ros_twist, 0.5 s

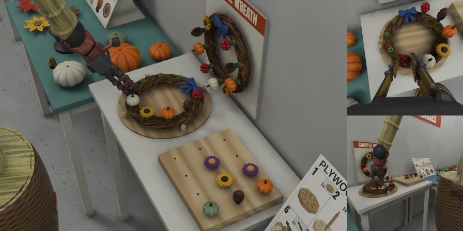R 468 394 49, 55 1 -84, 2 -100 1, 34. Base. Camera 399 -929 1151, 12 71 -69, 98 -19 -3

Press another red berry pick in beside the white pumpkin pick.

twist: {linear: {x: -0.001, y: 0.000, z: -0.012}, angular: {x: 0.00, y: 0.00, z: 0.00}}
gripper: {position: 0.047}
cmd_vel: {linear: {x: 0.000, y: 0.000}, angular: {z: 0.000}}
